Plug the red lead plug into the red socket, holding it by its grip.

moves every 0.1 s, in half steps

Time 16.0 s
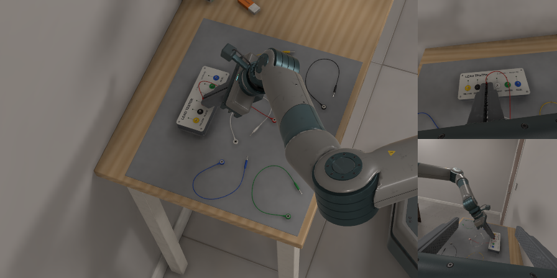C563 R497765517474523406404500527128e587795575 L459838448440577521533500594004e526756358

hold
hold
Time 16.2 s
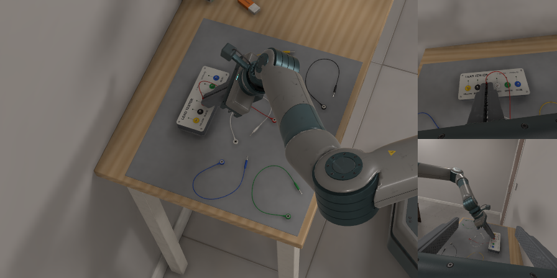C563 R497765517474523406404500527128e587795575 L459838448440577521533500594004e526756358

hold
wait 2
L502488499
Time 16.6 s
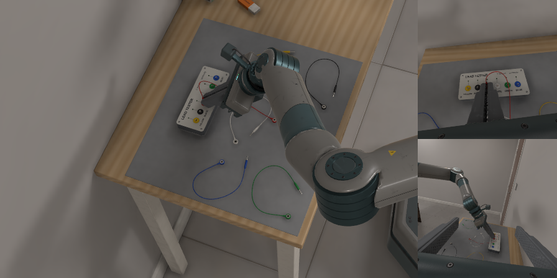C563 R497765517474523406404500527128e587795575 L459838448440577521533500594004e526756358

L502484499
L502480499
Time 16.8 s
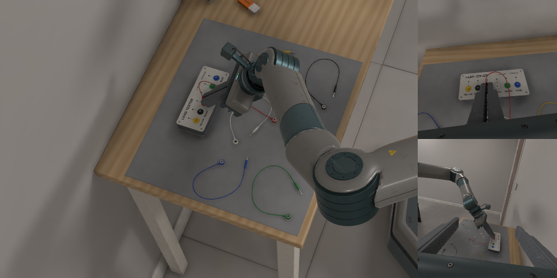C563 R497765517474523406404500527128e587795575 L459837448440577521533500594004e526756358

L502484499
L503488498
